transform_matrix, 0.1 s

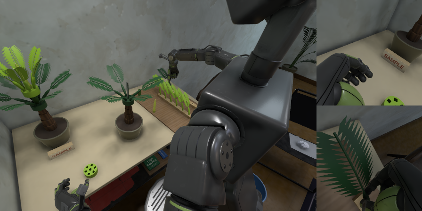R 540 -507 97, -9 38 -92, 18 -90 -39, 0, tips 15 37 124, 16 59 125, 7 44 65, -10 40 58, -21 40 53. L 394 374 87, 52 -62 -58, -77 -64 0, 58, tips 15 -11 124, 21 -83 126, 4 -83 125, -13 -84 122, -28 -85 109. Base. Camera 28 416 745, 40 -64 -66, -80 -60 9
right matrix: 0.980 0.179 -0.093 0.540 0.201 -0.905 0.375 -0.507 -0.017 -0.386 -0.922 0.097; gripper: 0.000; thumb: 0.015 0.037 0.124; index: 0.016 0.059 0.125; middle: 0.007 0.044 0.065; ring: -0.010 0.040 0.058; little: -0.021 0.040 0.053
left matrix: 0.367 -0.768 0.525 0.394 -0.447 -0.640 -0.625 0.374 0.816 -0.005 -0.578 0.087; gripper: 0.058; thumb: 0.015 -0.011 0.124; index: 0.021 -0.083 0.126; middle: 0.004 -0.083 0.125; ring: -0.013 -0.084 0.122; little: -0.028 -0.085 0.109
base: 0.000 0.000 0.000

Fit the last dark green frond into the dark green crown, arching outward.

right matrix: 0.961 0.246 -0.123 0.535 0.275 -0.889 0.367 -0.504 -0.019 -0.387 -0.922 0.123; thumb: 0.016 0.047 0.120; index: 0.018 0.049 0.122; middle: 0.007 0.044 0.063; ring: -0.010 0.041 0.057; little: -0.021 0.041 0.052
left matrix: 0.368 -0.768 0.525 0.393 -0.445 -0.641 -0.625 0.374 0.816 -0.003 -0.578 0.087; thumb: 0.015 -0.010 0.124; index: 0.022 -0.083 0.125; ring: -0.012 -0.084 0.121
